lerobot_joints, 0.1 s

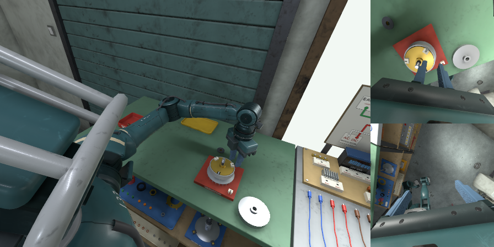R joints -15 133 38 94 -46 101 -151, 384 -318 321, 0 0 -100, 0 -100 0, 110. L joints 94 49 -78 91 93 -105 55, 493 264 139, 0 0 -100, 21 -98 0, 27. Torso joints 334. Base. Camera 202 -155 633, 17 80 -58, 98 -18 4
{"right_j1.pos": -14.7, "right_j2.pos": 133.3, "right_j3.pos": 38.2, "right_j4.pos": 94.1, "right_j5.pos": -46.4, "right_j6.pos": 100.8, "right_j7.pos": -150.9, "right_grip.pos": 100, "left_j1.pos": 93.7, "left_j2.pos": 48.6, "left_j3.pos": -77.5, "left_j4.pos": 91.4, "left_j5.pos": 92.7, "left_j6.pos": -105.2, "left_j7.pos": 55.4, "left_grip.pos": 25, "t1.pos": 334.1, "forward.pos": 0.0, "left.pos": 0.0, "turn_left.pos": 0.0}

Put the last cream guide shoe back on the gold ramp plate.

{"right_j1.pos": -14.7, "right_j2.pos": 133.3, "right_j3.pos": 38.3, "right_j4.pos": 94.1, "right_j5.pos": -46.3, "right_j6.pos": 100.9, "right_j7.pos": -151.0, "right_grip.pos": 100, "left_j1.pos": 93.8, "left_j2.pos": 47.0, "left_j3.pos": -77.7, "left_j4.pos": 93.9, "left_j5.pos": 94.0, "left_j6.pos": -104.6, "left_j7.pos": 68.7, "left_grip.pos": 25, "t1.pos": 333.9, "forward.pos": -0.2, "left.pos": -0.1, "turn_left.pos": 0.0}
